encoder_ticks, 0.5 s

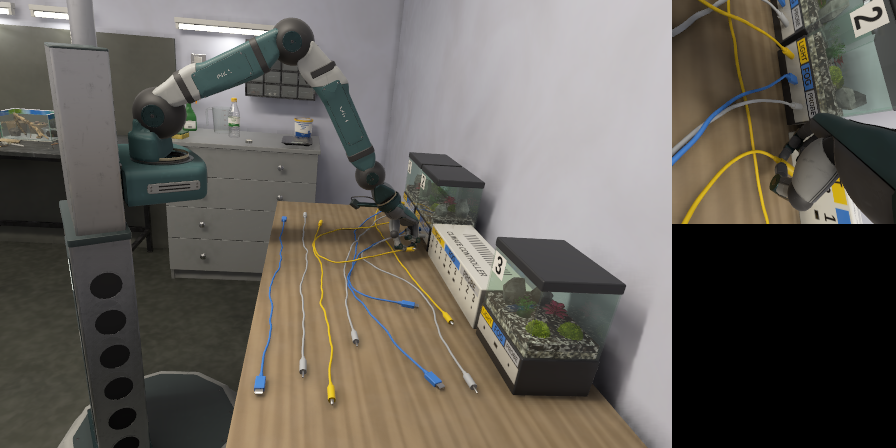R joints 28 53 98 -11 -40, 603 -304 21, -4 -42 -91, 100 5 -7, 0, tips 17 34 107, 19 53 110, 7 46 62. Torso joints 659. Base. Camera -175 -1076 491, 53 77 -35, 84 -54 8
2370,2654,3159,1925,1592,0,17,34,107,19,53,110,7,46,62,659,0,0,2048

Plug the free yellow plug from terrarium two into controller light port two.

2371,2693,3144,1870,1650,0,19,46,100,22,38,99,7,46,61,659,0,0,2048
